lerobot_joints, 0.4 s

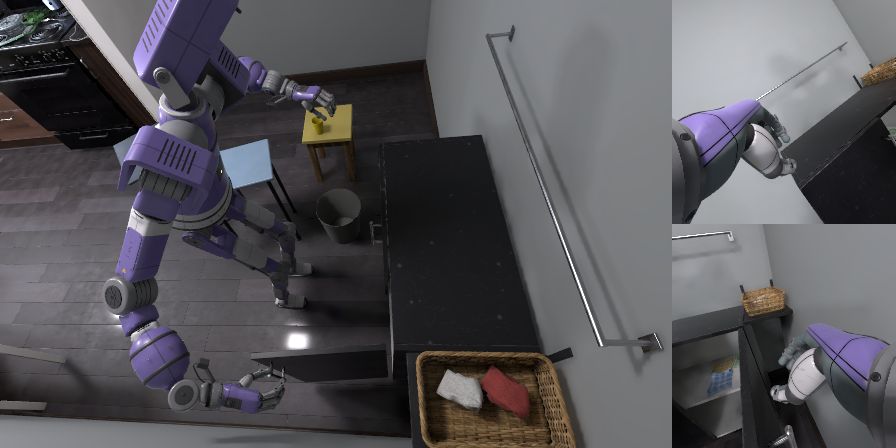R joints -23 38 46 73 124 -52 -38, 231 -565 827, 44 53 -72, 83 -55 10, 36, tips 15 22 124, 21 72 126, 4 73 125, -12 73 121. L joints -44 53 35 139 31 -6 24, 358 282 989, 57 -22 -79, -74 26 -62, 28, tips 15 -25 124, 21 -68 125, 4 -68 125, -13 -69 122. Torso joints 469. Base. Camera 544 -645 1750, -15 52 -84, 99 4 -15
{"right_j1.pos": -23.0, "right_j2.pos": 37.5, "right_j3.pos": 46.3, "right_j4.pos": 72.7, "right_j5.pos": 123.9, "right_j6.pos": -52.1, "right_j7.pos": -38.2, "right_grip.pos": 37, "right_thumb_x.pos": 14.7, "right_thumb_y.pos": 21.9, "right_thumb_z.pos": 124.1, "right_index_x.pos": 21.1, "right_index_y.pos": 72.4, "right_index_z.pos": 125.5, "right_middle_x.pos": 4.4, "right_middle_y.pos": 72.6, "right_middle_z.pos": 125.0, "right_ring_x.pos": -12.2, "right_ring_y.pos": 72.7, "right_ring_z.pos": 121.2, "left_j1.pos": -43.8, "left_j2.pos": 53.3, "left_j3.pos": 35.3, "left_j4.pos": 139.0, "left_j5.pos": 31.3, "left_j6.pos": -5.7, "left_j7.pos": 24.3, "left_grip.pos": 29, "left_thumb_x.pos": 15.3, "left_thumb_y.pos": -25.3, "left_thumb_z.pos": 124.2, "left_index_x.pos": 21.4, "left_index_y.pos": -68.3, "left_index_z.pos": 124.8, "left_middle_x.pos": 3.9, "left_middle_y.pos": -67.8, "left_middle_z.pos": 124.8, "left_ring_x.pos": -12.8, "left_ring_y.pos": -68.6, "left_ring_z.pos": 122.0, "t1.pos": 469.2, "forward.pos": 0.0, "left.pos": 0.0, "turn_left.pos": 0.0}

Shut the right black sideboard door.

{"right_j1.pos": -17.8, "right_j2.pos": 37.0, "right_j3.pos": 45.2, "right_j4.pos": 57.7, "right_j5.pos": 126.4, "right_j6.pos": -61.0, "right_j7.pos": -43.8, "right_grip.pos": 37, "right_thumb_x.pos": 14.8, "right_thumb_y.pos": 21.7, "right_thumb_z.pos": 124.2, "right_index_x.pos": 21.1, "right_index_y.pos": 72.4, "right_index_z.pos": 125.5, "right_middle_x.pos": 4.4, "right_middle_y.pos": 72.7, "right_middle_z.pos": 124.9, "right_ring_x.pos": -12.2, "right_ring_y.pos": 72.8, "right_ring_z.pos": 121.2, "left_j1.pos": -43.8, "left_j2.pos": 53.3, "left_j3.pos": 35.3, "left_j4.pos": 139.0, "left_j5.pos": 31.4, "left_j6.pos": -5.8, "left_j7.pos": 24.3, "left_grip.pos": 29, "left_thumb_x.pos": 15.4, "left_thumb_y.pos": -25.1, "left_thumb_z.pos": 124.3, "left_index_x.pos": 21.4, "left_index_y.pos": -68.4, "left_index_z.pos": 124.8, "left_middle_x.pos": 3.9, "left_middle_y.pos": -67.9, "left_middle_z.pos": 124.8, "left_ring_x.pos": -12.8, "left_ring_y.pos": -68.6, "left_ring_z.pos": 122.0, "t1.pos": 469.2, "forward.pos": 0.2, "left.pos": -0.1, "turn_left.pos": 0.0}
